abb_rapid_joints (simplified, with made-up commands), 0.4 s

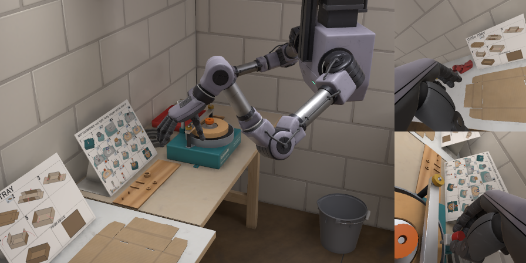R joints -16 61 104 58 -38 -22, 455 -514 205, 18 -18 -97, 87 50 7, 12, tips 15 34 124, 22 61 125, 5 60 126, -12 43 56, -28 40 51. L joints 54 27 96 28 -112 3, 593 425 528, 0 0 -100, -100 0 0, 96, tips 15 12 123, 26 -105 124, 5 -106 125, -16 -106 122, -40 -102 103. Torso joints 663. Base. Camera 699 1799 1202, -10 -90 -43, -99 11 -1
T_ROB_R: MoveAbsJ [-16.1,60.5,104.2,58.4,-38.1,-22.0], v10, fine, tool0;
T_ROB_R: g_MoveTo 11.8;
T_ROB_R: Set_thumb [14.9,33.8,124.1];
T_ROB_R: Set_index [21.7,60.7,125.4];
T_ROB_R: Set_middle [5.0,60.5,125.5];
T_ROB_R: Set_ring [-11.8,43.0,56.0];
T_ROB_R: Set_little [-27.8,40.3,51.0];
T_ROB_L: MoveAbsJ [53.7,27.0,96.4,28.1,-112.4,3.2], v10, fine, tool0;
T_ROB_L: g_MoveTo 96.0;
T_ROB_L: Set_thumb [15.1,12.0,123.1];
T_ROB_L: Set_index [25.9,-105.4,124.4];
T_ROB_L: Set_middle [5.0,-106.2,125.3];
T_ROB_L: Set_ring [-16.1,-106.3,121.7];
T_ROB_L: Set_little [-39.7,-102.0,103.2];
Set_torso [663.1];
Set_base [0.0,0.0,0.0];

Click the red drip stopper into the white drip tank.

T_ROB_R: MoveAbsJ [-15.6,59.5,103.7,58.2,-38.5,-22.9], v10, fine, tool0;
T_ROB_R: g_MoveTo 13.9;
T_ROB_R: Set_thumb [14.8,32.6,124.1];
T_ROB_R: Set_index [21.7,61.8,125.4];
T_ROB_R: Set_middle [5.0,61.5,125.5];
T_ROB_R: Set_ring [-11.7,43.1,56.0];
T_ROB_R: Set_little [-27.6,40.4,51.0];
T_ROB_L: MoveAbsJ [53.6,27.0,96.5,28.1,-112.3,3.2], v10, fine, tool0;
T_ROB_L: Set_thumb [15.0,12.0,123.1];
Set_base [-0.1,-0.1,0.0];
